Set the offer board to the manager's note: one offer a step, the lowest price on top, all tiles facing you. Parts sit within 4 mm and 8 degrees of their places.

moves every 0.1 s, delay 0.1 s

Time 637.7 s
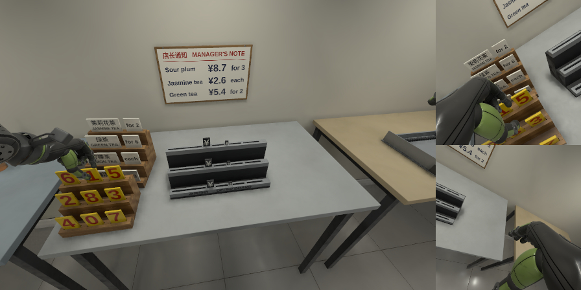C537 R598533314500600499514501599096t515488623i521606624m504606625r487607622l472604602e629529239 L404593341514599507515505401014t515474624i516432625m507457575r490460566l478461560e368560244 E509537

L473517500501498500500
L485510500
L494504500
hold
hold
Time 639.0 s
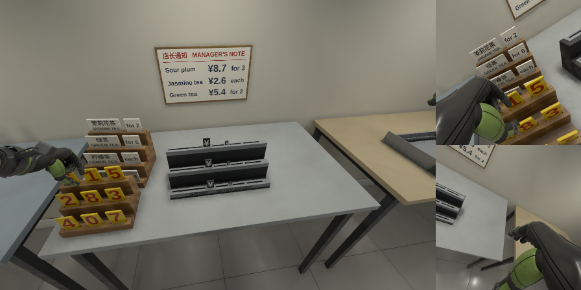C537 R598533314500600499514501599096t515488623i521606624m504606625r487607622l472604602e629529239 L396598341514599508516506402014t515474624i516432625m507457575r490460566l478461560e368561240 E509537

L499522501
L500531501t500496500i500504500
L500532501500501500500t500497500i500504500
L500526500t500497500i500504500
L501518500t499497500i500505500
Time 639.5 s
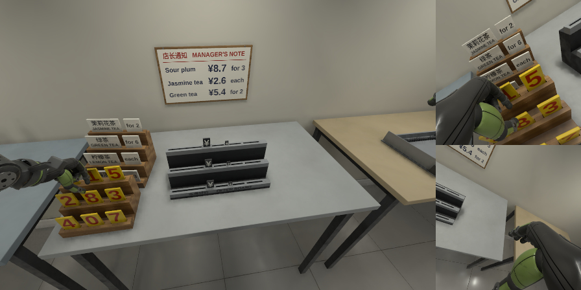C537 R598533314500600499514501599096t515488623i521606624m504606625r487607622l472604602e630529239 L396612341514599508516506401007t516469624i516438625m507457575r490460566l478461560e368560241 E509537

L501511499t499497500i500505500
L500506499t500497500i501505500
Lt500496500i501505500
Lt500496500i500505500
Lt500496500i500505499
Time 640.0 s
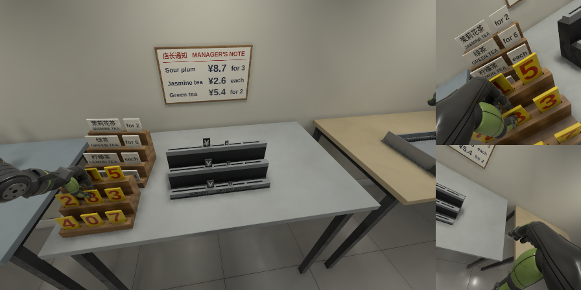C537 R598533314500600499514501599096t515488623i521606624m504606625r487607622l472604602e629529239 L396616342514599508516506401000t515464624i516445626m507457575r490460566l478461560e368560241 E509537

L501498499t500498499i500504498m500500499
L501495499t501494498i501507497m500500497r500500498l501499498
L500491499t501493497r500500497
L500487499m500500497r500500497l501500497e500503497
L500484499i501507498m500500497r500500497l500500498e500503498
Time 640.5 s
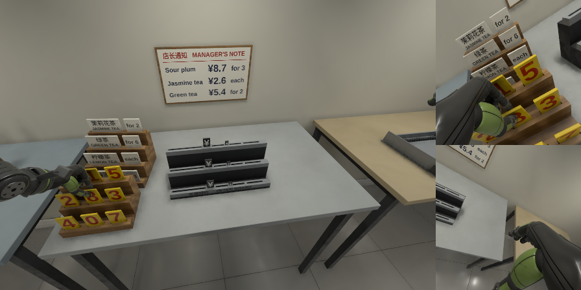C537 R598533314500600499514501599096t515488623i521606624m504606625r487607622l472604602e629529239 L396614341514599508516506401000t515463624i516446625m507457572r490460563l479460558e368560241 E509537

L500485499m500500497r500500497l500500498e500503498
L500488499m500500497r500500497l500500498
L501493499
L501497499m500500497r500499498l500499498
hold
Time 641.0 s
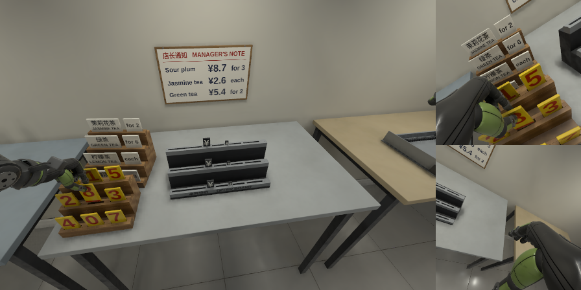C537 R598533314500600499514501599096t515488623i521606624m504606625r487607622l472604602e629529239 L396609341514599508516506401000t515463624i516447625m507457568r490460560l479460554e368561240 E509537

hold
Lm500499498r499499499l500499499
L500497499
L500486499
L501474499
L505462500
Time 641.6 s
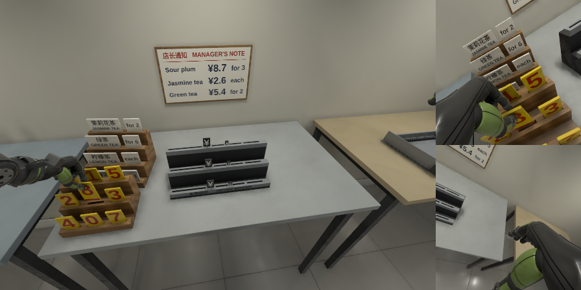C537 R598533314500600499514501599096t515488623i521606624m504606625r487607622l472604602e630529239 L396603341514599508516506401000t515464624i516447625m507456564r490458558l478458553e368560240 E509537

L509456501
L517462503500499500500
L526473505
L537486508501499500500
L546495510
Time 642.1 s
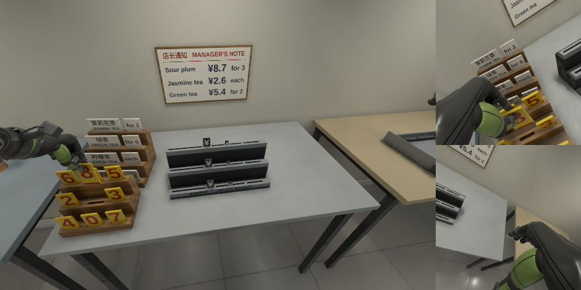C537 R598533314500600499514501599096t515488623i521606624m504606625r487607622l472604602e629529239 L407587344514599509517507402000t515464624i516447625m507456564r490458558l478458553e368557249 E509537

L550502511
L551505511501499500500
L551507511e513486541
L550507511
L550506511501499500500
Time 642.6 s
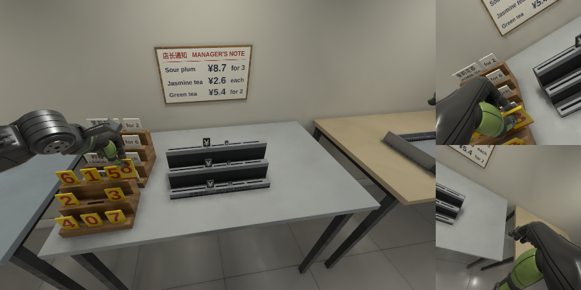C537 R598533314500600499514501599096t515488623i521606624m504606625r487607622l472604602e629529239 L434590351514599510518508402000t515463624i516447625m507456564r490458558l478458553e374550270 E509537

L550507510
L550506511501499500500
L550505512e534489545
L549505512e537491542
L549505512501499500500e539493539
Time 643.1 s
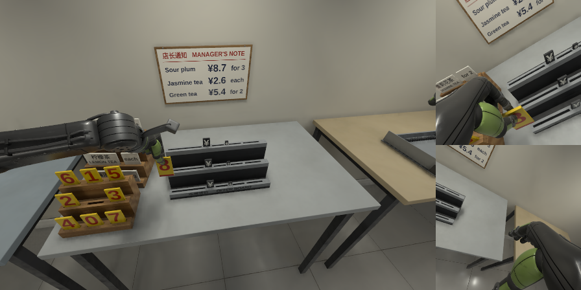C537 R598533314500600499515501599096t515488623i521606624m504606625r487607622l472604602e629529239 L461594358513599511519508402000t515463624i516447625m507456564r490458558l478458553e389545294 E509537

L550506512e542497537
L549506513501499500500e546497534
L549507513
L548510513
L545516513501499499500
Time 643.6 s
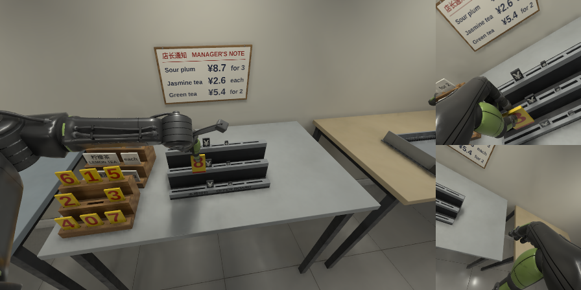C537 R598533314500600499515501599096t515488623i521606624m504606625r487607622l472604602e629529239 L487599365513599512521509403000t515463624i516447625m507456564r490458558l478458553e413545312 E509537

L540523512
L529531509501499500500e535517513
L518535506e524518508
L508531502e513515504
L502523500
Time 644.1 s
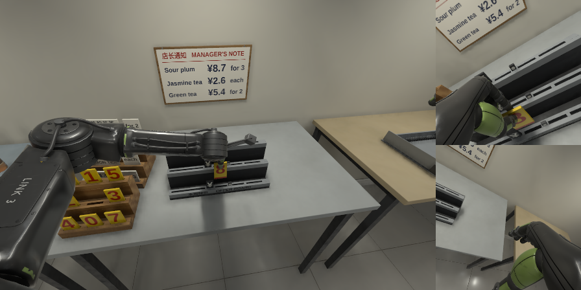C537 R598533313500600499515501599096t515488623i521606624m504606625r487607622l472604602e629529238 L502615370512598513522510403000t515463624i516447625m507456564r490458558l478458553e428553318 E509537

L499511499
hold
L499499499
hold
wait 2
L497499499
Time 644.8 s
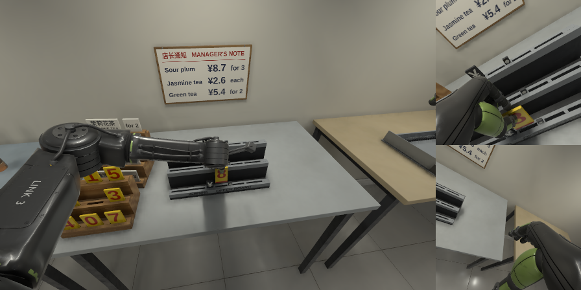C537 R598533314500600499514501599096t515488623i521606624m504606625r487607622l472604602e629529239 L502618370512598513522510403000t515463624i516447625m507456564r490458558l478458553e429555318 E509537

hold
L497499499
hold
hold
hold
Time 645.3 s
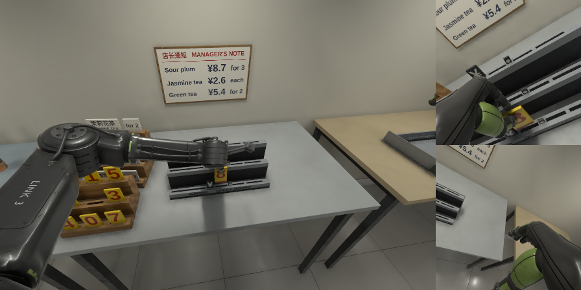C537 R598533314500600499514501599096t515488623i521606624m504606625r487607622l472604602e629529239 L501618370512598513522510403000t515463624i516447625m507456564r490458558l478458553e428555318 E509537

L501506499501500500500
L502512498
L501512498501499500500
L499507499
L499505500
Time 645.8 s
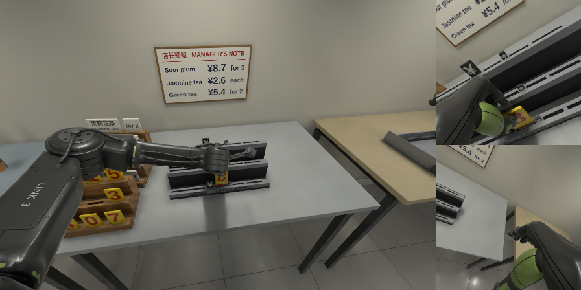C537 R598533314500600499514501599096t515488623i521606624m504606625r487607622l472604602e629529239 L502623370512598514523511403000t515463624i516447625m507456564r490458558l478458553e430558318 E509537

L499506499
L499508499
L499509499
L499509499
L499508499
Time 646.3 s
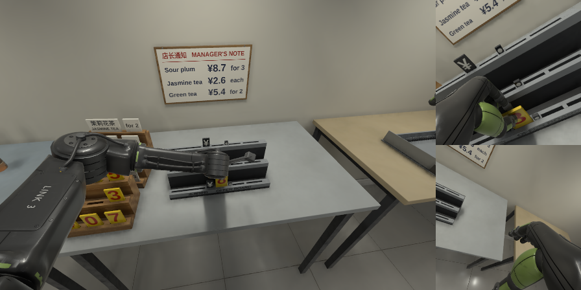C537 R598533314500600499514501599096t515488623i521606624m504606625r487607622l472604602e629529239 L502628370512598514523511403000t515463624i516447625m507456564r490458558l478458553e430561318 E509537

L499505499
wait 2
Lt501495499i501505498
L499499498t500498500i500502500
Lt500501500i500499500
L499498498t500503500i500497500
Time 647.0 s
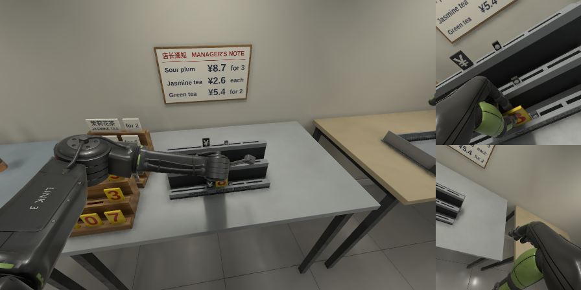C537 R598533314500600499514501599096t515488623i521606624m504606625r487607622l472604602e629529239 L502629370512598514523511403000t515464624i516446626m507456564r490458558l478458553e431562318 E509537

L498496499t500505499i499495499
L498493500t500512500i498485499m500501504r500500502l500501502e502492501
L499485499t500508501i499488500m500500504l501502505e501488501
L498477497m500500503r500501506
L490472494m500500502l500500503
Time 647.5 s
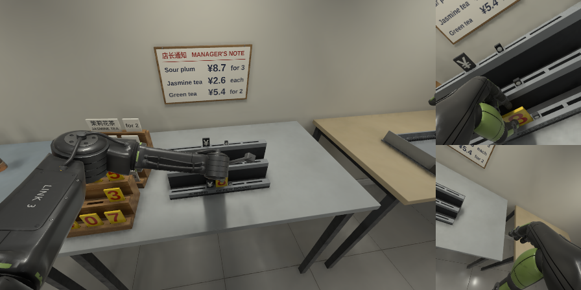C537 R598533314500600499514501599096t515488623i521606624m504606625r487607622l472604602e629529239 L502624370512598514523511403015t515475624i515433625m507456568r490458560l479460556e430557318 E509537

L481471489500501499500m500500502r500501504l500500502
L470473483500501498500m500500502r500500502
L461475479500501496500m500500502r500500502
L455479477500501495500m500500502l501500501e449490477
L453483477500502495500m499500502e448490471
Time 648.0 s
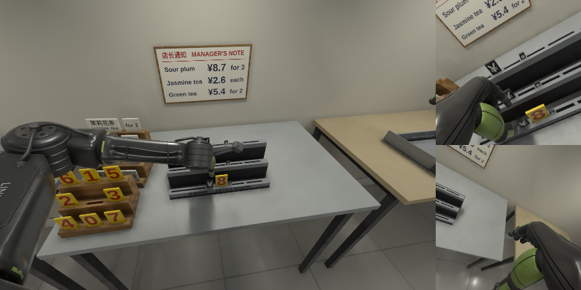C537 R598532314500600499514501599096t515488623i521606624m504606625r487607622l472604602e629529239 L488611362516598515522511403016t515475625i515432625m507456571r490459566l478460559e409551311 E509537

L452486478500502495500m499500502
L451490478499502494500m500500502
L451492479500502494500m500500502
L450495479500502494500
L450497480500502495500
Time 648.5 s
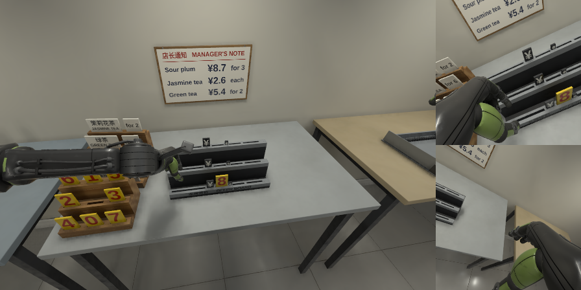C537 R598533314500600499514501599096t515488623i521606624m504606625r487607622l472604602e629529239 L464605351527595514519509402016t515475625i515432625m506457573r490459566l479460559e382552286 E509537

L450498480500502495500
L450499480499502494500
L450501481499501494500
L450502481500501495500
L450504482500502495500
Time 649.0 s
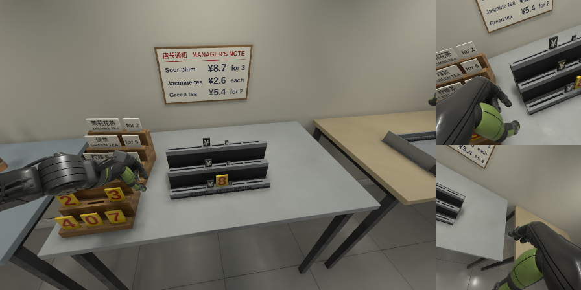C537 R598533314500600499514501599096t515488623i521606624m504606625r487607622l472604602e629529239 L437605340537592513517507402016t515475625i515432625m506457574r490459566l479460559e369557252 E509537

L452505482500501496500e497507445
L457507483500501497500e501508456
L468509487
L479510492
L490507496
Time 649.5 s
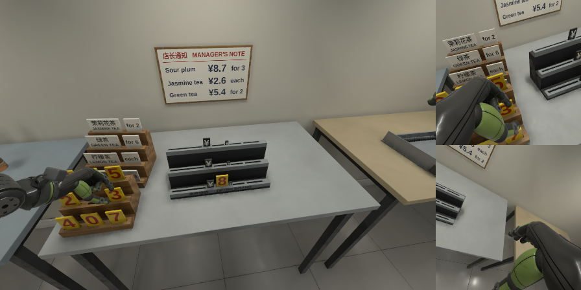C537 R598533314500600499514501599096t515488623i521606624m504606625r487607622l472604602e630529240 L416609332543589513516506402016t515475625i515432625m506457574r490459566l479460559e369559232 E509537

hold
hold
hold
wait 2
L501499499
L502499499
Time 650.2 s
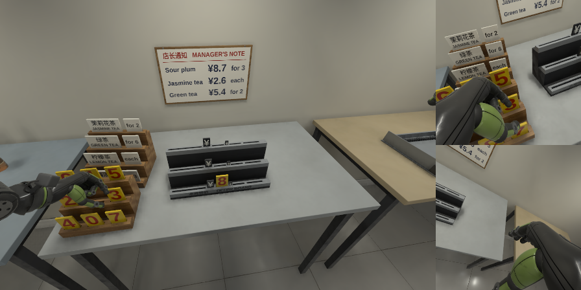C537 R598533314500600499514501599096t515488623i521606624m504606625r487607622l472604602e629529239 L414610332542590512516506401016t515475625i515432625m506457574r490459566l479460559e369559231 E509537

hold
hold
hold
L501511500t500493500i500505500
L501523501
L501531500500499500500t500494500i500505500
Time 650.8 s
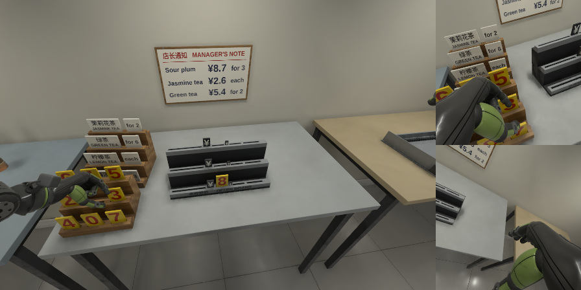C537 R598533314500600499514501599096t515488623i521606624m504606625r487607622l472604602e629529240 L415614332542590512516506401011t515471625i515434626m506457574r490459566l479460559e368559233 E509537

L501532500t500494500i500505500
L500528500t500495500i500505500
L500520500t500494500i500506500
L500511499t500494500i501506500
L500505499t500494500i501506500
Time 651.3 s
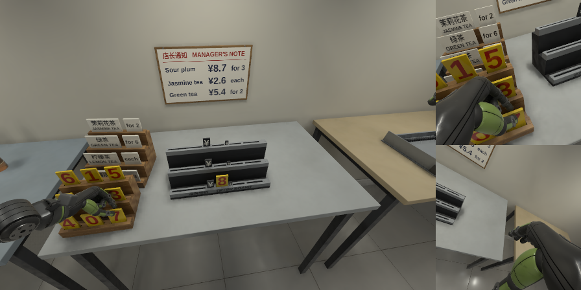C537 R598533314500600499514501599096t515488623i521606624m504606625r487607622l472604602e629529239 L415628332542590513517506402000t515462625i516442626m506457574r490459566l479460559e368559237 E509537

Lt500497499i500503499
Lt500493497i501507497m500500499r500500499l500500499
Lt501491497i502508497m500500497r500500497l500500497
Li502508497
L501495500m500500497r500500497l501500498
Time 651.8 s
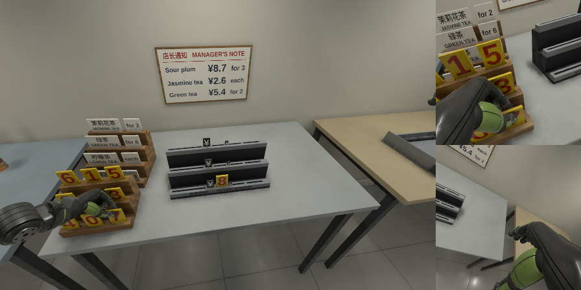C537 R598533314500600499514501599096t515488623i521606624m504606625r487607622l472604602e629529239 L415629332542590513517506402000t515460625i517444626m506456572r490459564l479460557e368559238 E509537

L501491499m500500497r500500497l501500498
L500487499m500500497l500500498e501502495
L500485499m500500497r500500497l500500498e500502492
L500485499
L500489499m500500497r500499498l500499498
